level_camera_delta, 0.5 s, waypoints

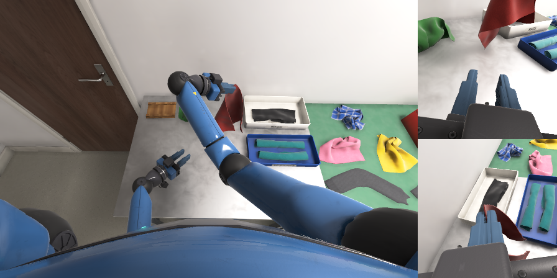R 85 530 528, 80 47 38, 42 2 -91, 2. L -109 766 356, 64 27 72, 75 0 -66, 28. Base. Head 0 60. Camera 894, 0 87 50, 100 0 0

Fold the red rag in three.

R492501500514512510498 L533489523473495519504 B500500500
